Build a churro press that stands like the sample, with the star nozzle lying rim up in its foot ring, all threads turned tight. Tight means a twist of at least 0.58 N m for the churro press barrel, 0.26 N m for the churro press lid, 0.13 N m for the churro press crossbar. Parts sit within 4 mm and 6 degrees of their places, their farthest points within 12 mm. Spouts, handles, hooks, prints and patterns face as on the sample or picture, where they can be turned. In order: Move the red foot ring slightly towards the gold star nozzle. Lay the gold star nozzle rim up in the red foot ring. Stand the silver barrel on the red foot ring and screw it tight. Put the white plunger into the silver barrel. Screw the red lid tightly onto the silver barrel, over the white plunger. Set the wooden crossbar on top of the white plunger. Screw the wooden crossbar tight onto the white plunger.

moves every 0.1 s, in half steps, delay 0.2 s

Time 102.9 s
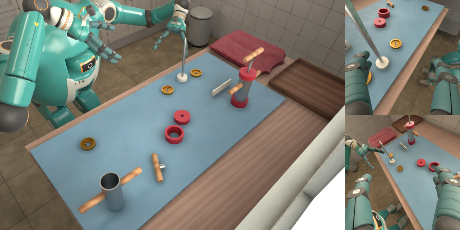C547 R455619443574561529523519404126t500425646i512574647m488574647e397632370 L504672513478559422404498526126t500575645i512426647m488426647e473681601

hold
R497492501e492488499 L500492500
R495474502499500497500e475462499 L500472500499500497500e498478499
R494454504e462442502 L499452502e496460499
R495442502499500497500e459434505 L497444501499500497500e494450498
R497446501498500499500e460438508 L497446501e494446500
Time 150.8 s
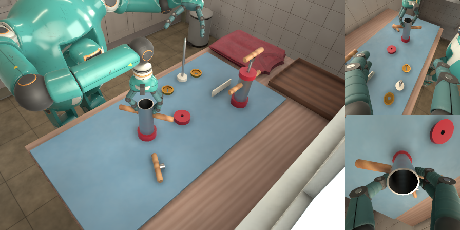C547 R483664413503600501597498477046t500468645i512531646m488531646e419615374 L516634491473559424405498532126t500575645i512426647m488426647e496648579

R501514503498612499500e504496501
R502514501499612497500e504494501
R502514501499614497500e503498503
R502514501498612499500e504500506
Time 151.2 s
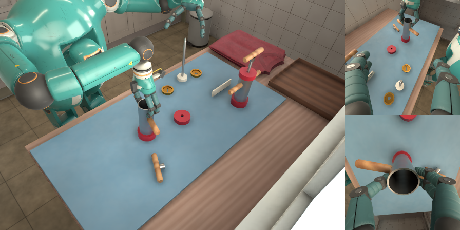C547 R483664414503600499548498413046t500468645i512531646m488531646e420614374 L517634491473559424405498532126t500575645i512426647m488426647e496648579

R502514501498610499500e506498507
R503512499498612499500e507498505
R503506499498614499500e507496505
R503504499498588499500
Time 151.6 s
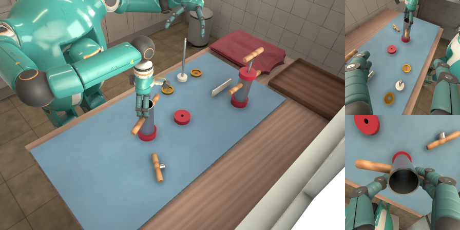C547 R483665414501600498468499405046t500469644i512532646m488531646e420612376 L517634491473559424405498532126t500575645i512426647m488426647e496648579

R501504498498542499500
hold
R500504500499502502500
R500504500
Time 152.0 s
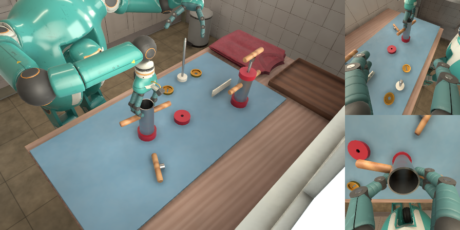C547 R483664414501600498433499426046t500469645i512532646m488531646e421612376 L517634491473559424405498532126t500575645i512426647m488426647e496648579

hold
Rt500518495i500486497m500486497 Lt500492500i500509500m500509500
Rt500499500i500499500m500499500 Lt500488500i500512500m500512500
R501504498500502500500t500498500i500501500m500501500 Lt500489500i500511500m500511500
Rt500498500i500502500m500502500 Lt500491500i500511500m500511500
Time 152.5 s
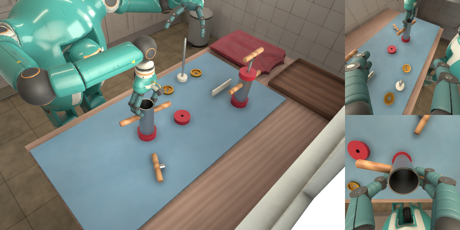C547 R483664414500600498433498426047t500468645i512532646m488532646e421612376 L517633491473559424405498532122t500570646i512431647m488431647e496648579

R500504500t500497500i500503500m500503500 Lt500493500i500511500m500511500
Rt500492500i500508500m500508500 Lt500494500i500511500m500511500
R500500500t500490501i500509500m500511500 L503504503500502500500t500494500i500511500m500511500
R500492500499496502500t500493501i500506500m500507500 L508510512503506499500t500494500i500511500m500511500
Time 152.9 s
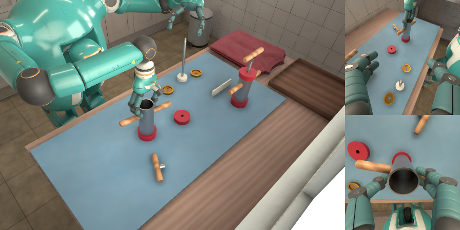C547 R483665414500600498432499426053t500464645i512535646m488535646e421612376 L517634491473559424405498532096t500559646i512446647m488446647e496648579

R500480500499494502500i500503500 L520524525503512497500t500493500i500511500m500511500
R500466500500492500500 L533540541504520495500t500492500i500511500m500511500
R501456498501492498500 L542554551506528496500t500491500i500512500m500512500e503492499
R500452494499490497500 L546560557506534496500t500491500i500512500m500512500e506474502
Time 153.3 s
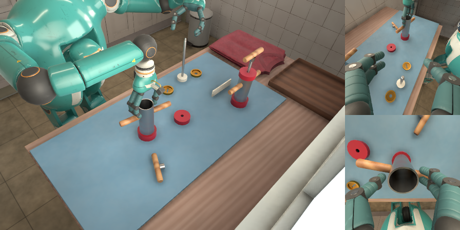C547 R483662414499600498435498424069t500456646i512542646m488543646e421610376 L520637496469560427408499538075t500551646i512459647m488459647e496649578

R495456479497488492500 L540556550506536496500t500491500i500512500m500512500e509468499
R490466460495486485500 L524548533503532497500t500491500i500512500m500512500e513480488
R484478438490484477500 L510534513503524499500t500489500i500506500m500506500e513496484
R479488418487484467500 L498518499501516498500t500488500i500505500m500505500
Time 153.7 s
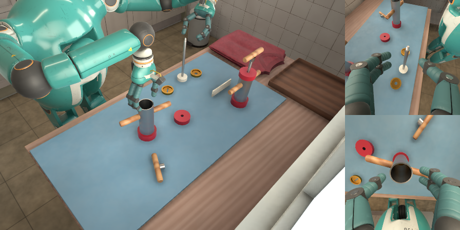C547 R483652411505600496441500419069t500456646i512542646m488543646e416605374 L528650507453563438420500560051t500540646i512472647m488472647e498644577

R475498406485484462500 L494508493501510498500t500487500
R474496402483484461500 Lt500496499i500505499m500505499
R474500402481484462500e381510457 Lt500487495i500512496m500512496
R476502404479484461500 Lt500496499i500503499m500503499
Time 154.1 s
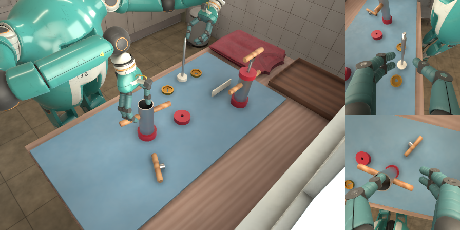C547 R479649392531594488452504412069t500456646i512543646m488543646e395607361 L528653507447564444427500569030t500526646i512479647m488479647e500645575

R476500409480486464500 L500502500t500489497i500506498m500506498
R479504418482488469500 Lt500502502i500494502m500494502
R485500436486490475500
R490500460491494486500
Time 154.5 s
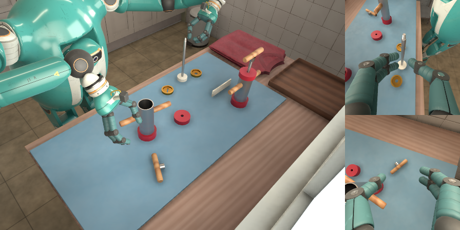C547 R474649371558579479463503407069t500456646i512543646m488543646e370610355 L528653507447564444427500569015t500517643i512486645m488486645e499645575

R496500477495498491500
R499502491497500497500
hold
hold
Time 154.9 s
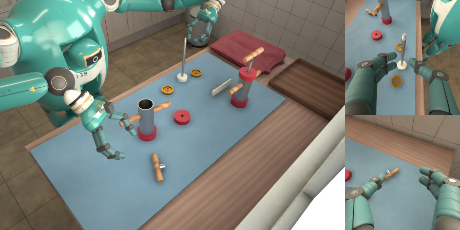C547 R473648363567571477467500406069t500456646i512543646m488543646e363611355 L528653507447564444427500569024t500521645i512480647m488480647e499645575

hold
L496502499
L493502495
L488504487
L482506480
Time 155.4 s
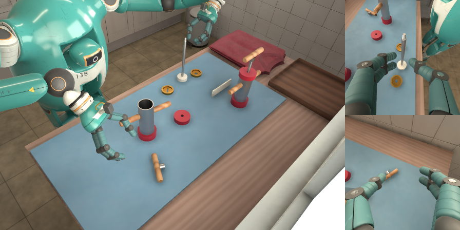C547 R473649363566571476467500406069t500456646i512543646m488543646e363611355 L527653507447564444427500569024t500522645i512480647m488480647e499645575

L477510478502500501500
L475510475
L477508476
L480506479
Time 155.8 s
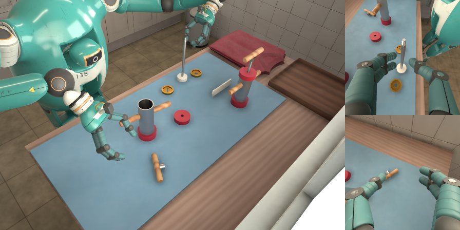C547 R473649363566571476467500406069t500456646i512543646m488543646e363611355 L523655503447565445427500569025t500522645i512480647m488480647e499647575

L484506485
L491504490
hold
hold
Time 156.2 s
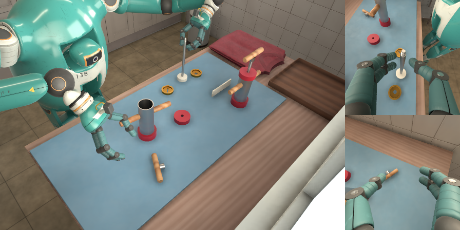C547 R473649363566571476467500406069t500456646i512543646m488543646e363611355 L519656499447565445427499569025t500522645i512480647m488480647e498649575

hold
Lt500495500i500505500m500505500
hold
Lt500495500i500505500m500505500
Lt500495500i500505500m500505500
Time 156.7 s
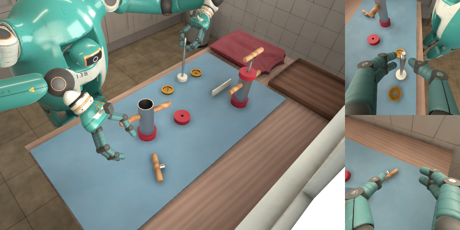C547 R473649363566571476467500406069t500456646i512543646m488543646e363611355 L519656498447564445427500569018t500518645i512483647m488483647e498649575

Lt500495500i500505500m500505500
Lt500495500i500505500m500505500
Lt500495500i500505500m500505500
Lt500501500i500505500m500501500
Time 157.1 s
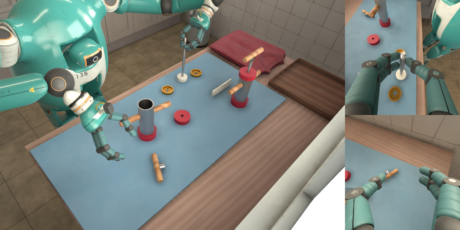C547 R473649363566571476467500406069t500456646i512543646m488543646e363611355 L519656498447564445427500569008t500513646i512488647m488488647e498649575

Lt500501500i500506500
Lt500496499i500502499m500503499
Lt500491497i500503498m500505498
Lt500488496i500504497m500508497
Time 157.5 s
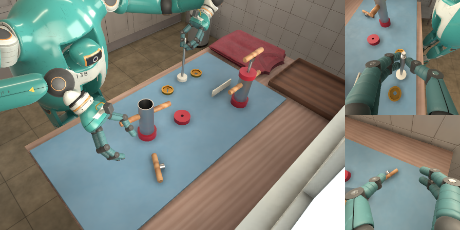C547 R473649363566571476467500406069t500456646i512543646m488543646e363611355 L519656498447564445427500569006t500514646i512493647m488489647e498649575

Lt500490496i500506497
Lm500508497
Lm500509497
hold
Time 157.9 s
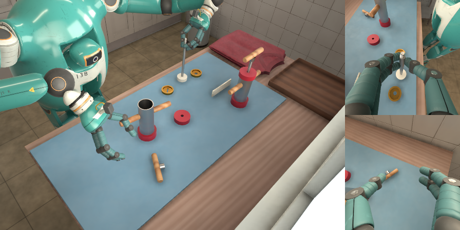C547 R473649363566571476467500406069t500456646i512543646m488543646e363611355 L519656498447565445427500569003t500511646i512492646m488489647e498649575

hold
L500494500t500490496
L500486500i500507497
L499470497
L497454492500498500500
L491440479500496500500
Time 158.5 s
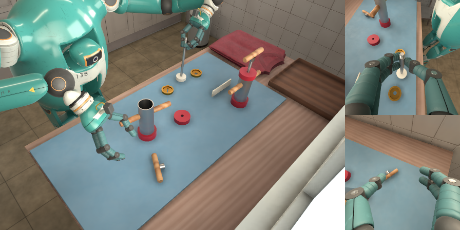C547 R473649363566571476467500406069t500456646i512543646m488543646e363611355 L519654498447565445427499569003t500511646i512492646m488489647e499647575

R500500500 L484432464498494499500
L479426449497492501500
L475422438499492502500
L473422433500492500500
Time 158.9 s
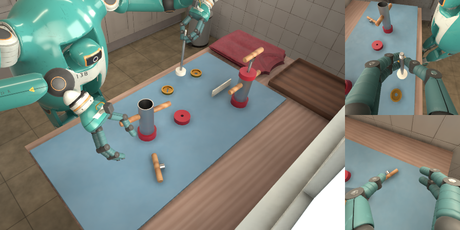C547 R473648363566571476467500406069t500456646i512543646m488543646e363611355 L517641492450565443425500566003t500511646i512492646m488489647e503642570

L471422433500490500500
L471422433497490501500
L473424433497490501500
L473424433499490502500
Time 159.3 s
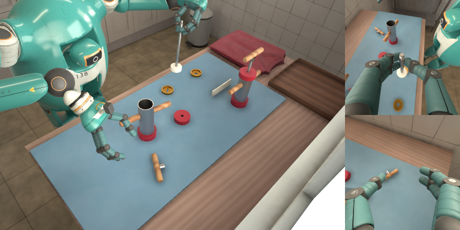C547 R473648363566571476467500406069t500456646i512543646m488543646e363611355 L511624477453565440421499561003t500511646i512493646m488489647e509633560

L472426431499490502500i500506498m500510496
L470440428498490499500
L468454423498490499500
L467474416498490499500
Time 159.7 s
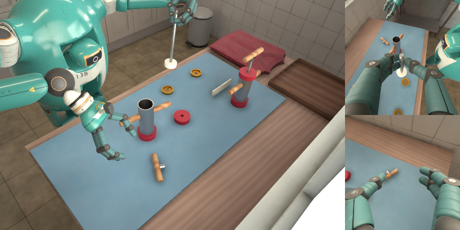C547 R473648363566571476467500406069t500456646i512543646m488543646e363611355 L505608462458565437416499555003t500511646i512492646m488489647e513623546

L465492409497490501500
L462504405499490502500
L460510405500490500500
L460512405498490499500
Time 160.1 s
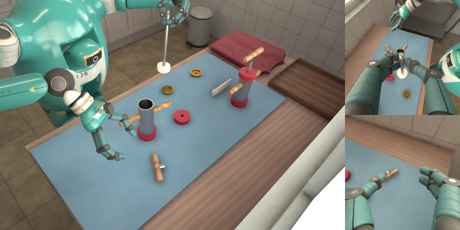C547 R473649363566571476467500406069t500456646i512543646m488543646e363611355 L497604443462564433413499549003t500511646i512493647m488489647e514619532

L464516411498490499500
L472520429498490499500
L479522449499492502500
L488520471499494502500
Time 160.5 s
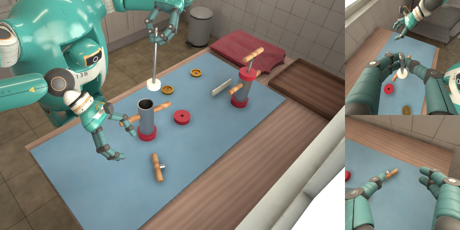C547 R473649363566571476467500406069t500456646i512543646m488543646e363611355 L489607422468565431409500542003t500511646i512493647m488489647e513618518

L496516490
hold
hold
L500500500
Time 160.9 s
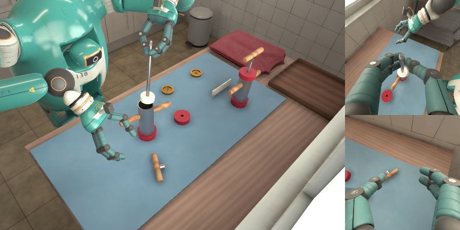C547 R473648363566571476467500406069t500456646i512543646m488543646e363611355 L487611417470564430408499539003t500511646i512493646m488489647e512620516

L500500500
hold
L497500501
L496502499
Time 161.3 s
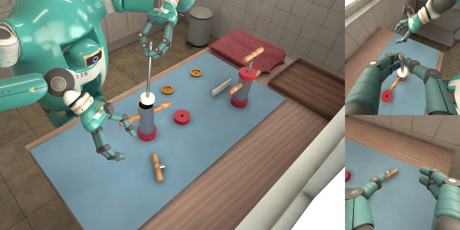C547 R473649363566571476467500406069t500456646i512543646m488543646e363611355 L487611417470564430408499539003t500511646i512493646m488489647e512620516

L494508498
L493512497
L494516500
L496518500
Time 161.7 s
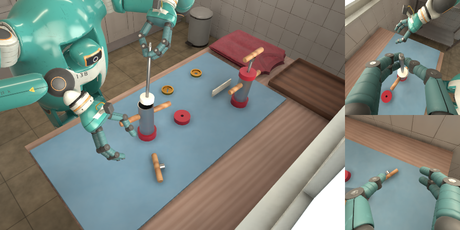C547 R473649363566571476467500406069t500456646i512543646m488543646e363611355 L486613416470564430408499539003t500511646i512493646m488489647e512621516

L498516499
L500514500
L500510500
L500506500
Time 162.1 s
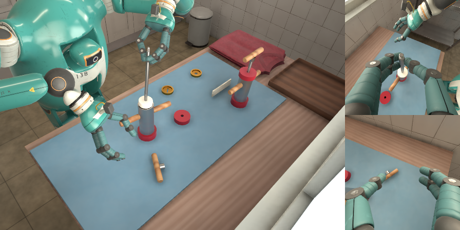C547 R473649363566571476467500406069t500456646i512543646m488543646e363611355 L485616416470564430408499539003t500511646i512493646m488489647e512623517

hold
hold
hold
L496502499501500498500
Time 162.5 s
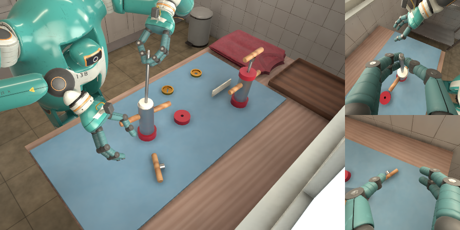C547 R473649363566571476467500406069t500456646i512543646m488543646e363611355 L485618416470564430408499539003t500511646i512493646m488489647e513624517

L493506495502500494500
L490516492505500493500
L487530490506500491500
L488550491505500493500
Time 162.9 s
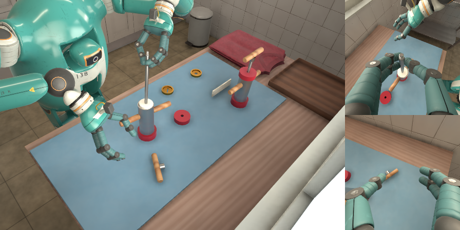C547 R473648363566571476467500406069t500456646i512543646m488543646e363611355 L484620415472567431408501539003t500511646i512493646m488489647e512623516

L492564493504498495500
L495578496
L498584499
L501582503
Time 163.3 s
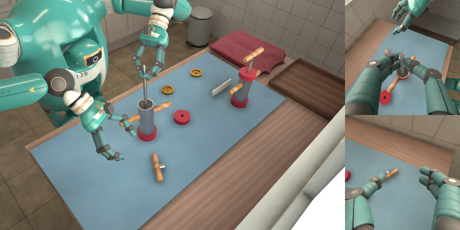C547 R473649363566571476467500406069t500456646i512543646m488543646e363611355 L482633413475570433408504538003t500511646i512493646m488489647e512629516

L501572503500502500500
L500558500
L498540499
L500522500
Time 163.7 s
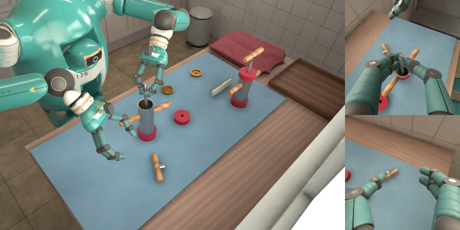C547 R473649363566571476467500406069t500456646i512543646m488543646e363611355 L482650413474570433408504539003t500511646i512493646m488489647e511639520

L500510500
Lt500490495i500504498
hold
L502504501
